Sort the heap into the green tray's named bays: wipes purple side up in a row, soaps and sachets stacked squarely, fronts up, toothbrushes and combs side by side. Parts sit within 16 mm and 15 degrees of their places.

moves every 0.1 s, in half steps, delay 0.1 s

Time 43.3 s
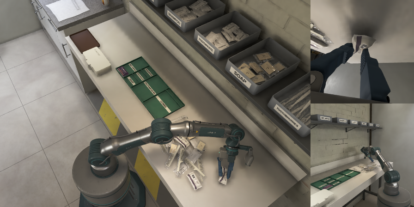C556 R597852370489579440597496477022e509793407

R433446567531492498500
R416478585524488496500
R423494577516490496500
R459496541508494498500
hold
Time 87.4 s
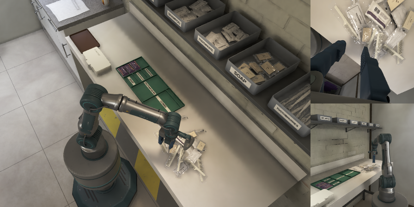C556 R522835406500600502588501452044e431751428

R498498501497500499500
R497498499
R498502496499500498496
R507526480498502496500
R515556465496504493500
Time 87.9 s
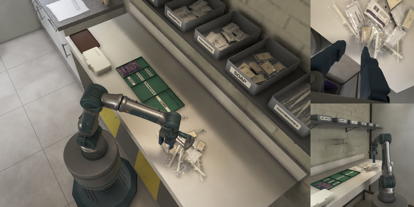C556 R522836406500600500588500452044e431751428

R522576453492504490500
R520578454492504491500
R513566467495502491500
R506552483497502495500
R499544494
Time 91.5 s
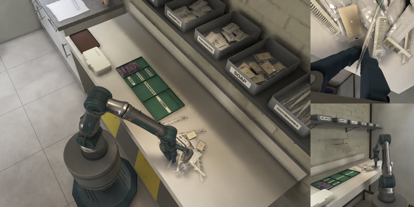C556 R527856395512599492585486449003e435752425

R500456500
hold
hold
hold
hold
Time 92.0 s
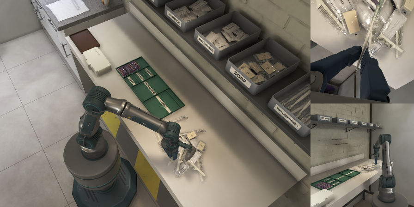C556 R527847395509599494585489449003e435752425

hold
R497496502
hold
hold
R498498501
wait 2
R493498535501476497500
R488500570500452496500
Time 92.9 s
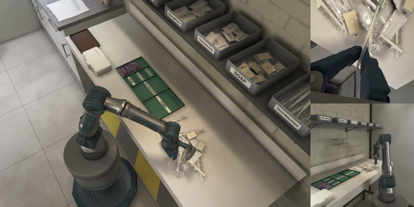C556 R527847396509599494586489450003e435752425

R482500600496434493500
R482502612499424492500
R481502620502418491500
R480502621503416492500
R480502621504416492500
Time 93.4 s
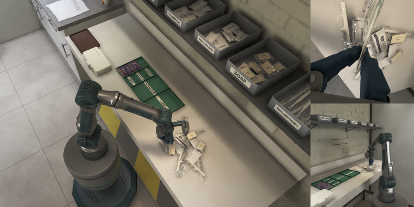C556 R524848423517599501598483512003e425749431

R479502622506418493500
R481502623507418492500
R480502621508416493500
R481500621509416494500
R482502621510416496500
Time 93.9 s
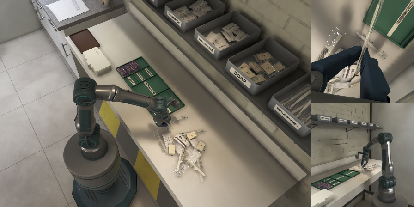C556 R519849454516597518562476574003e421749435

R481502622510416497500
R481502622511416499500
R481502622511416501500
R482502621510418500500
R482502618510420502500
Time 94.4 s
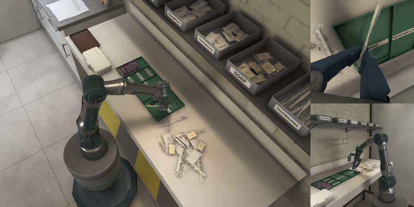C556 R515850485498595531495469595003e430751440

R481504611510424503500
R487518584509442505500
R490532552507464503500
R496542523504484502500
R497542508
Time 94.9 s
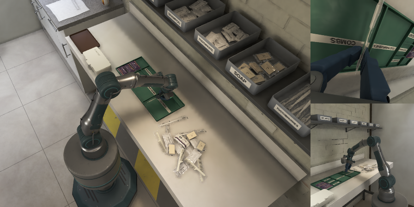C556 R512855507480593531450463578003e444757451

R498528499
hold
hold
hold
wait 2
R500498500500500500510
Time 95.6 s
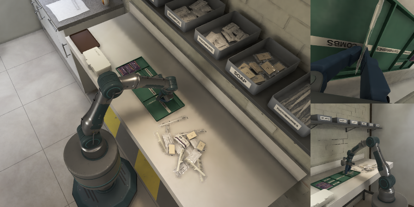C556 R512860507480593531450463578003e447758452

R500498500501500498506
R498498499
R497494498
R502482494
R505470489
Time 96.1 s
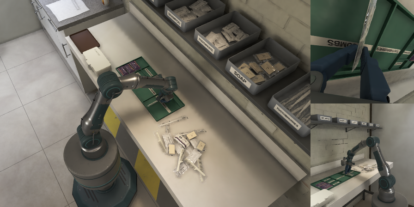C556 R512860507480593532450463578012e446758452

R507460485
R505452484497500498500
R495444478479500489500
R482436472462500478500
R474440474456500472500
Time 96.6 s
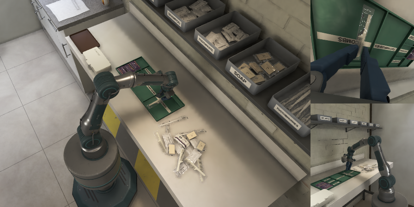C556 R513848502485596523448473581012e442756450

R478454479460500474500
R487474487475500484500
hold
hold
hold
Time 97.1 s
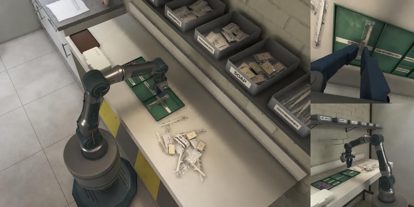C556 R510841499500600500446500584012e431752450

R505496467500520500533
R513494432500544500500
R521492401500564500500
R525492388500574500500
R526494383500578500500
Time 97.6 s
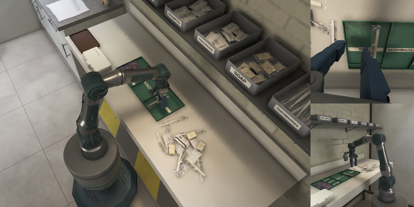C556 R513840484500600500477500597045e429751446

R526492381500580500500
R524492380498580500500
R525492380498580500500
R525492379498580501500
R525492379498580501500
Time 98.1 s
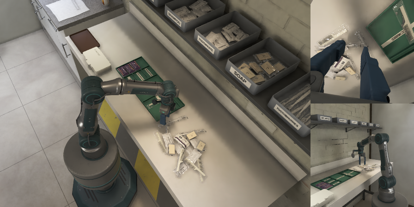C556 R520838453500600501547499588045e428750438

R526492380497580499500
R526492380497580500500
R525492381498580499500
R525492380498578499500
R525492382497578501500
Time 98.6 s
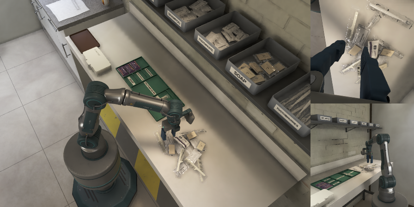C556 R527837422500600501594500534045e433751432

R525492386498576501500
R520494404498564500500
R514494426498550498500
R506494461498528498500
R502496487
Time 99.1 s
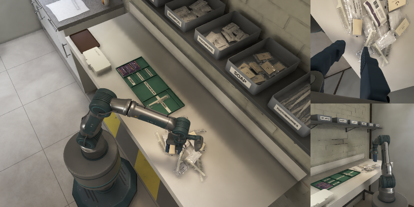C556 R532836398500600501598500478045e441755424

hold
hold
R514524489496504493495
R531550476494508485500
R540566472494510483500
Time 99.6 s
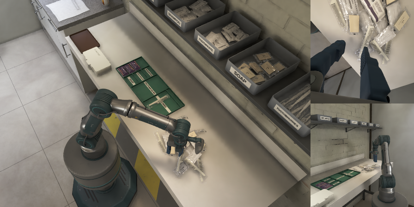C556 R535839396503600499597497475045e442755423

R537564476495508483500
R524558483496506487500
R510548491497504490500
R501542498
R498536501
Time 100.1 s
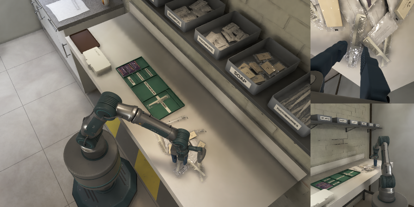C556 R542855391514599496594485470040e447757421

R498524501
hold
hold
hold
hold
R498496501499500496492
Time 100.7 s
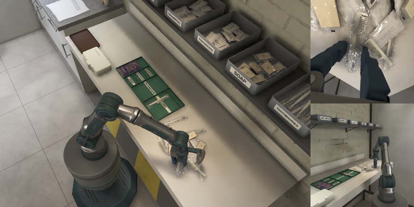C556 R542859391514599495594485470040e448758421

R496496501498500492489
hold
R496496501499500496493
R496498501499500496500
R496496501499500496496
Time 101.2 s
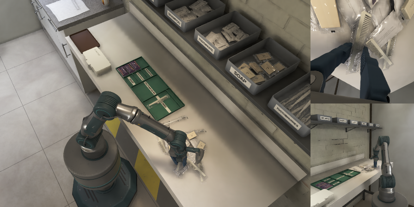C556 R541859391518598494594481470025e446757421

hold
R496498499499500498497
R496498499499500496500
R496496501499500496496
R496496501
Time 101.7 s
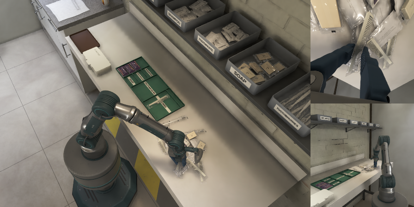C556 R541859391521598493593478471015e445756422

R496498501499500498500
hold
R496496501499500498500
hold
R498498501500500500493
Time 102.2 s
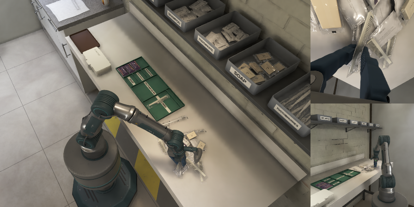C556 R541859391522597493593477471014e444756422

R498498501500500500486
hold
hold
hold
hold
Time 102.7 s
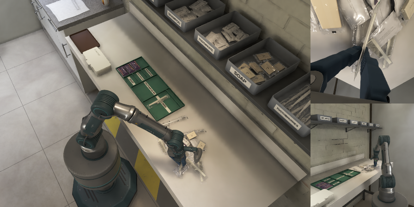C556 R541859391522597493593477471003e444756422

hold
hold
R500464500501500504500
R500432500502500506500
R500418500502500508500
R500432500502500508500
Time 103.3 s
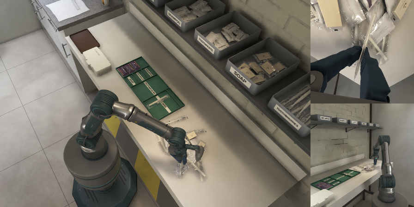C556 R541850391520598494593479471003e443755422

R500458500
hold
hold
hold
R489498531499482498500
R478498565499462498500
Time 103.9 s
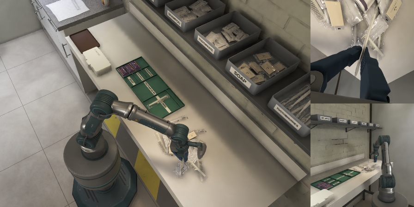C556 R542844391517598494594482470003e443755422

R468498597499446496500
R463500614501436494500
R462502621502432494500
R462502620502430494500
R462502621505430495500
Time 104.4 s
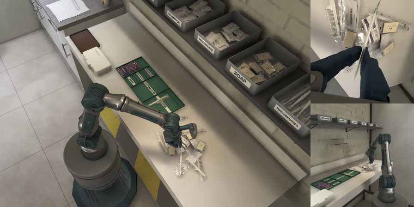C556 R535844415521598502596479517003e431751429

R460502622506430495500
R462500621506430496500
R463502621505430496500
R462502621505430497500
R462502622507430499500
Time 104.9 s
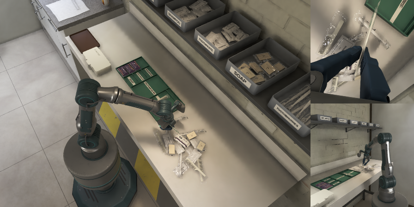C556 R525845446519597518567474570003e424749434

R462500623509430498500
R463502622509430500500
R460502620508430499500
R462502620508432500500
R462500622508432501500
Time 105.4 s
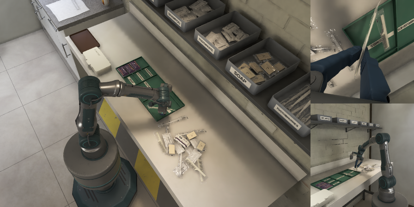C556 R516847477505595530513469594003e426750439

R464502621508430502500
R465504615508434503500
R467506603507440504500
R475518574505458504500
R485532544504474502500
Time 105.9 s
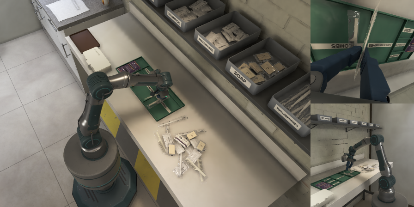C556 R507848507484593532459464584003e436753448

R493540519
R499540506
R500526500
hold
hold
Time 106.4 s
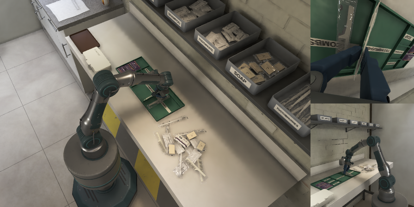C556 R505857513479593531450462578003e442756453

hold
R498500499501500498510
R498500499501500498506
hold
hold
hold
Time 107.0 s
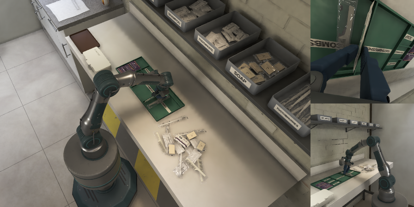C556 R505857513479593531450462578012e442756453

hold
R500488496
R504476491
R506464487
R507456485
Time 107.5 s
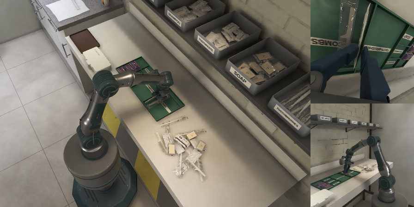C556 R506854512480593532450462578012e441756452

R502452482488498492500
R493450477467500481500
R487452480456500472500
R486460481456500472500
R491474487468500479500
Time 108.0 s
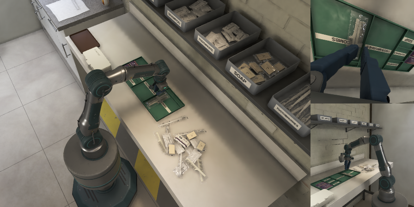C556 R505843507493599510446488584012e433753451

R497486493
R498496496497500498500
hold
hold
hold
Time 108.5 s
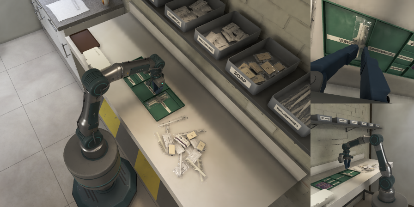C556 R505840506500600500446500584012e430752452

hold
R498500499
hold
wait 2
R503496466500522500540
R510494430500546500540
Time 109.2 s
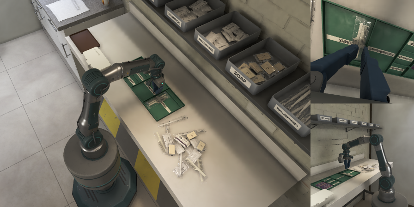C556 R505841506500600500447500585012e430752452

R515490398500568500540
R516490385500578500524
R517492378500582500500
R517492377500582500500
R517490378498584500500
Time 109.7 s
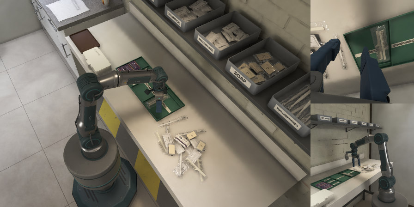C556 R509839478500600501509499600057e425750443

R517490378498584500500
R519492376498584501500
R519492377498582501500
R518490377497582500500
R518490377497582500500
